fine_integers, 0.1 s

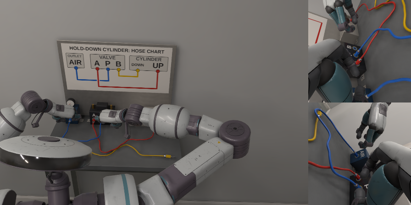R 713 -187 85, 59 3 -80, 34 89 29, 12, tips 24 35 133, 26 82 135, 8 54 93. L 775 10 87, 55 -7 -83, 4 100 -6, 14, tips 25 -34 133, 26 -82 135, 9 -55 89. Camera -467 -138 995, 81 -20 -55, -21 -98 5
71273,-18659,8456,5686,24558,2328,1235,2392,3513,13323,2578,8170,13483,838,5405,9270,77466,1021,8667,263,25526,-936,1377,2482,-3431,13332,2607,-8161,13506,869,-5536,8893

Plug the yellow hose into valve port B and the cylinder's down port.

67801,-23519,8340,8838,24595,1999,1201,2415,3453,13323,2589,8176,13485,834,5476,9205,74607,417,8581,-2810,26273,-853,1302,2479,-3457,13332,2553,-8207,13495,868,-5467,9207
